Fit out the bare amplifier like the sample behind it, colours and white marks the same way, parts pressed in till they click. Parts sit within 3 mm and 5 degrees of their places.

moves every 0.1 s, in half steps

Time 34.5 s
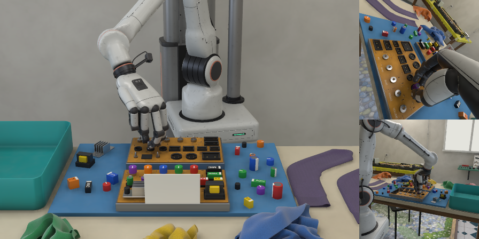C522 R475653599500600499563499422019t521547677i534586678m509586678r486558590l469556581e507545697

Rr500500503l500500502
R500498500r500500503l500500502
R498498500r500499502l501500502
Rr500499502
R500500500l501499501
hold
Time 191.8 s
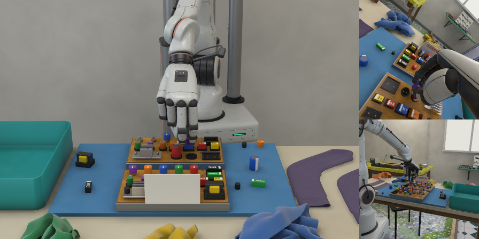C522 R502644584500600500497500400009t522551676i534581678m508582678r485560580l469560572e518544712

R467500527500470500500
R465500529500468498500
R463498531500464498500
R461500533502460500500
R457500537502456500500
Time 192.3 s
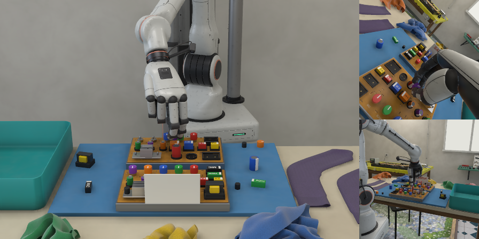C522 R492644592500600499531499405009t522551676i534581678m508582678r485560580l469560572e518544711

R451500542502450500500
R443500546502444500500
R442502550502442500500
R440502552504440498500
R440502552506440500500
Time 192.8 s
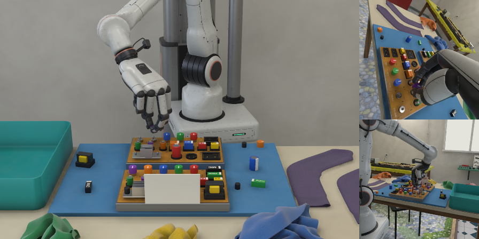C522 R476643605500600497575498434009t522551676i534581678m508582678r485560580l469560572e511544701

R444510548506444500500
R447518544506448500500
R465528529506464500500
R483532517506482500500t501527490i497486494
R494524508
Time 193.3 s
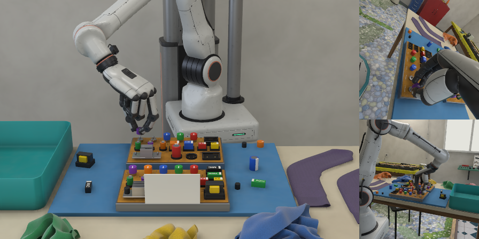C522 R467649613501600498593498463009t521551676i534581678m508582678r485560580l469560572e500547691

Rt501524491i497487495m500487494r500501499
Rt501522492i498489496m500488494
Rt500518494i498491497m500489495
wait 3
R502500500
hold
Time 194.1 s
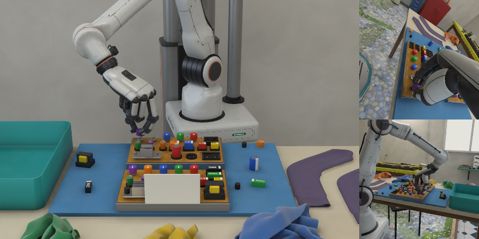C522 R467650613501600499593499463010t521550676i534581678m508582678r486561579l469560572e499548691

hold
hold
R500500504498500498500
R500504506494500496500
R500508504
R500512502
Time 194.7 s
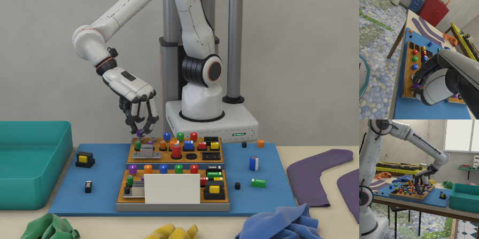C522 R467651614503600497593496463010t521550676i534581678m508582678r486561579l469560572e499548691

R500510500
R500506500
hold
R502500502
hold
hold
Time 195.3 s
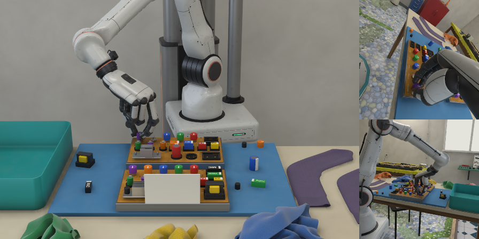C522 R467653613503600497593496463010t521550676i534581678m508582678r486561579l469560572e499548690

R500508502
R500514502
R500516502
R502518502t502522493i498489496m500488495
Rt502525491i497488495m500487494
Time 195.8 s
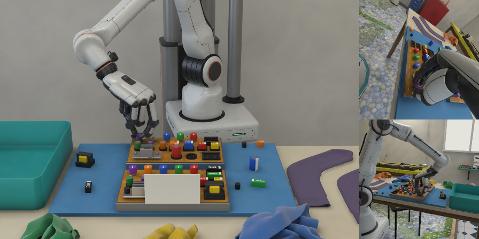C522 R467654613503600496593496463010t520550676i534580677m508582678r486561579l469560572e498548690

Rt503528490i497487495m500486493
hold
R500514504
Rt502521493i498490497m499489496
R500504502t501507498i499497499m500496499
R500496502t500499500i500501500m500501500
R500496502t500498500
R502492502t500498500i500501500m500501500
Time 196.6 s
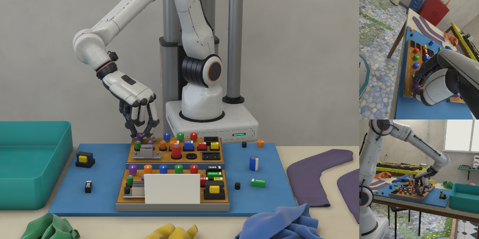C522 R467654613503600497593496463014t521548676i534582678m509584678r486561579l469560572e499548690

R508472502t500498500i500502500m500502500
R522450501t500495500i500506500m500506500r500499502l500499502
R560456502500496500500i500506500l500500504
R600476501502492500500t501497500i500505500r500497509l500498505
R620490502502490500500r500498506l502497508
